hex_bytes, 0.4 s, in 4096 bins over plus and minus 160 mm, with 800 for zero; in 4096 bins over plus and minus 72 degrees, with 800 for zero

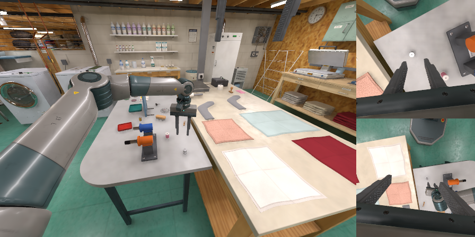R 168 -19 347, 0 100 0, -99 0 11, 128. L 25 419 527, -1 100 -1, -99 -1 12, 46. Base. Camera 587, 0 53 85, 100 0 0

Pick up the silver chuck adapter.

8018018008008008000007ED7A0AE7800800800A3E800800800
